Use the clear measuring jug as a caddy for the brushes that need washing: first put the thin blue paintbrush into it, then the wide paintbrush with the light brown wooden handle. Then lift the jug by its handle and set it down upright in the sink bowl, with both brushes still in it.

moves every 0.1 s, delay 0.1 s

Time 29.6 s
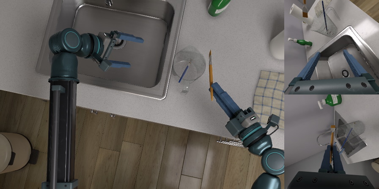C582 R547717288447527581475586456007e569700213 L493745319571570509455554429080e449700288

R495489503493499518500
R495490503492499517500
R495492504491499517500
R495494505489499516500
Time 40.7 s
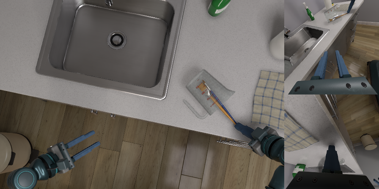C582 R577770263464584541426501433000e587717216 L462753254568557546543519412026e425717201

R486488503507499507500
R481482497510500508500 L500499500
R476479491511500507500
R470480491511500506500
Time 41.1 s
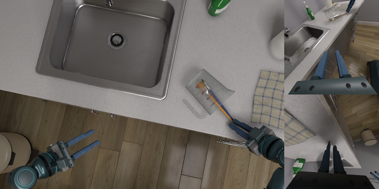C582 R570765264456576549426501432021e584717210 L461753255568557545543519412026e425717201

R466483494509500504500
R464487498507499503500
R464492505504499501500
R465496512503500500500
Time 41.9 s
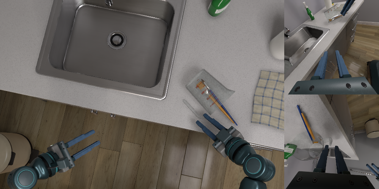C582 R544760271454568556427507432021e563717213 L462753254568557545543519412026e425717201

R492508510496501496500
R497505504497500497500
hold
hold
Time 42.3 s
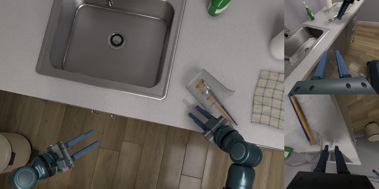C582 R541764275458574553427507432021e560717217 L462753254568557545543519412026e425717201

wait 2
R500499499
R500501500499501499500
R500503500497501498500
R499504500497501498500
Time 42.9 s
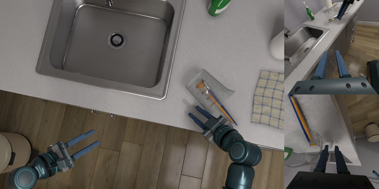C582 R541765275459575552426507433021e559717218 L462753254568557545543519412026e425717201

R499504499497501498500
R500504499497501498500
R501504500497501498500
R500504500496501498500
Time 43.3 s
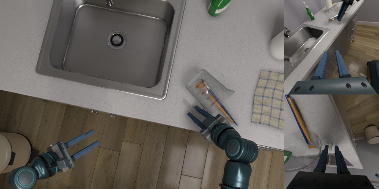C582 R541767275462579549426506433021e557717220 L462753254568557545543519412026e425717201

R500504499496500498500
R500504499497500498500
R500503499497501498500
R499502500498501498500
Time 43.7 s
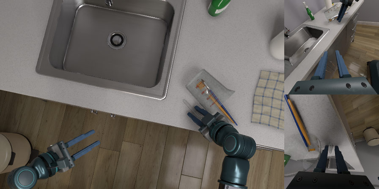C582 R541769275465582545425504434021e556717222 L462753254568557545543519412026e425717201

R500502500498500498500
R500502499498500498500
R500499499500500500500
hold
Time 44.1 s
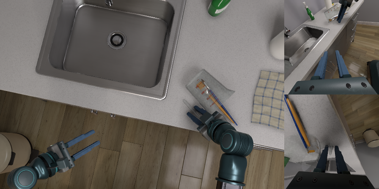C582 R540770276467584543425504434021e555717224 L461753254568557545543519412026e425717201

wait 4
R500499499500500500479
hold
hold
hold
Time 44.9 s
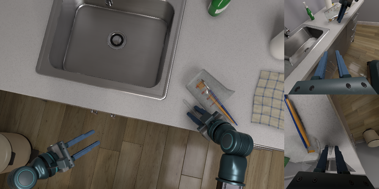C582 R540770275467584543425504434014e555717223 L462753254568557545543519412026e425717201

hold
hold
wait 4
R500498500 L500498499
R500493500e501494501 L500493499e500494500
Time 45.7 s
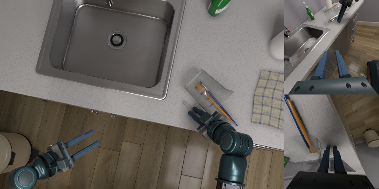C582 R540770276467584544425505434011e555717223 L462753254568557545543519412026e425717201

R500485499e500486500 L500485499e500486500
R500476499e501480499 L500477499e500480500
R500472499e502477498 L500472499e499477499
R500470499e502477498 L500470499e498477499
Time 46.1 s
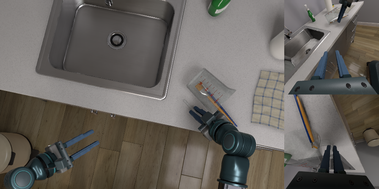C582 R541762276467583544425505434008e555710223 L462745254569557546543519412026e425710201

R499471499e502478498 L500472499e499478499
R500475499e499478500 L500476499e501478501
R500482499e498482502 L500484499e501482501
R500492499500500499500
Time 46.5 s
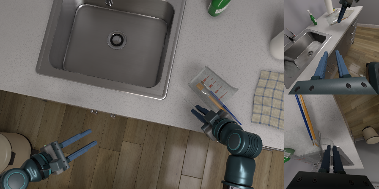C582 R541753276466584543425504434008e556700224 L462736254568557545543519412026e425700201

hold
hold
hold
R500498499
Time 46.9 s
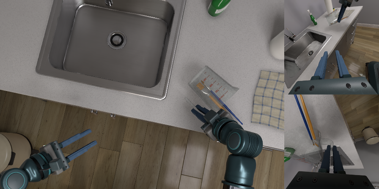C582 R540753276467584543425504434008e555700223 L462736254568557545543519412026e425700201

R500499499501499498500
R499501500501498496500
R499502500502496493500
R499504501502494489500
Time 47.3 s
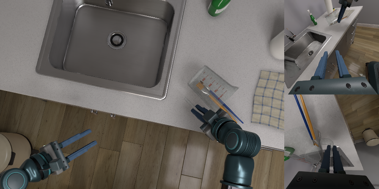C582 R540754276470585543427509432008e553700224 L462736254568557545543519412026e425700201

R499505501502492487500
R499504502502492486500
R500503501502492486500
R500502501502492486500
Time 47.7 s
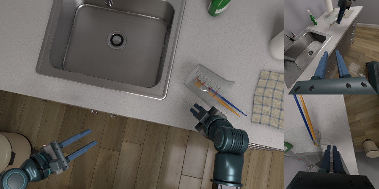C582 R540756277483589542439524424008e547700225 L462736254568557545543519412026e425700201

R500501502502492487500
R501500502502492487500
R502500502502491486500
R502499502501491486500
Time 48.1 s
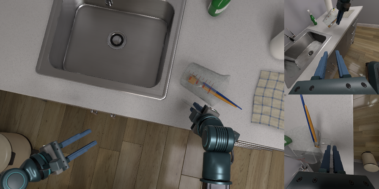C582 R540757278493590542452534419008e542700226 L462736254568557545543519412026e425700201

R501498503501492487500
R501497503501492487500
R502497503500491487500
R502497504500491487500
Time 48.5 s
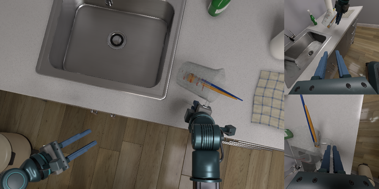C582 R541757280508590542473543414008e535700227 L461736254568557545543519412026e425700201

R502496504500491487500
R502495504500492487500
R501494504500492486500
R501494504499492486500
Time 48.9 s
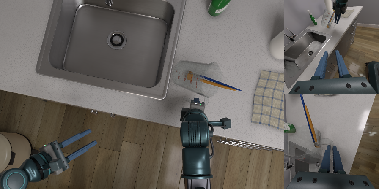C582 R541756282518589543491545411008e531700229 L462736254568557545543519412026e425700201

R501494504499492487500
R501493504498492487500
R500492505498492486500
R500491505498492486500
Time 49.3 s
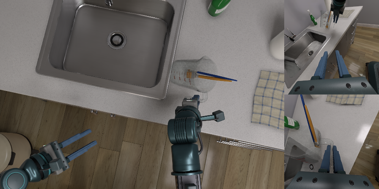C582 R542754284530585543510541410008e525700231 L462736254568557545543519412026e425700201

R500490505498492487500
R499490505498493487500
R499489506497493486500
R498488506497493486500
